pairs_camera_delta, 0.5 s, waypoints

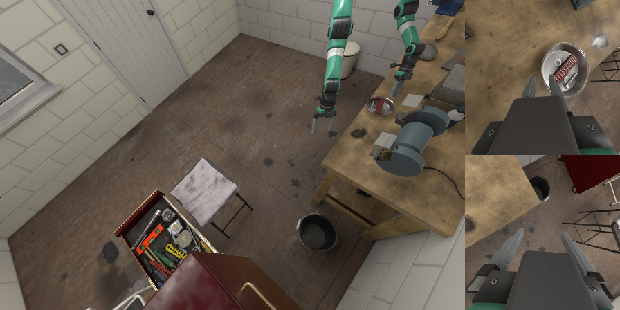R 480 -133 1047, 11 74 66, -98 20 -6, 80. L 969 -360 1166, 0 83 56, -95 18 -26, 26. Base. Camera 1106, -21 -47 -86

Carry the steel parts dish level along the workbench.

R: position x=+0 y=+0 z=+0 | L: position x=+1 y=+36 z=+24 rotation rx=+0.0 ry=+0.1 rz=+0.0 | base forward=+0 left=+0 turn_left=+0.0
